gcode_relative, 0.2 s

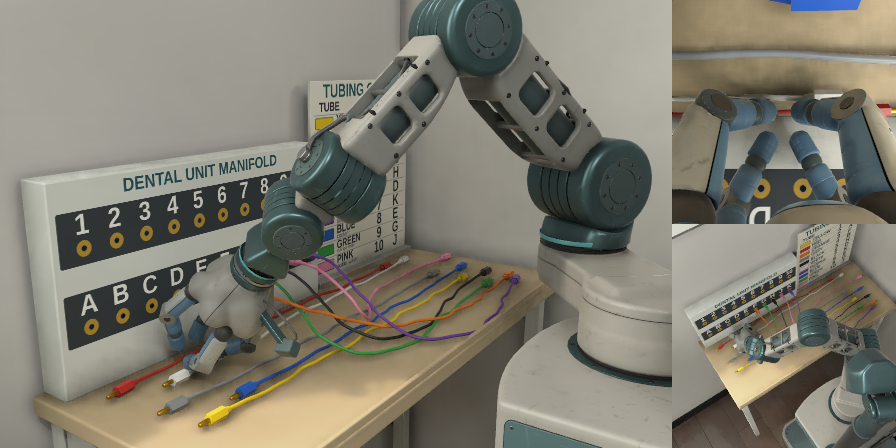R 571 186 855, 67 0 -75, 52 71 47, 24, tips 0 -22 157, 22 0 157, 0 21 157, -22 0 157. Camera -70 745 1212, 58 -79 -23, -81 -59 -1

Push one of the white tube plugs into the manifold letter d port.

G91 G1 X-1.7 Y1.0 Z5.8 A0.0 B0.0 C4.9 S31.7
M100 (ring) 1.0 0.0 0.2
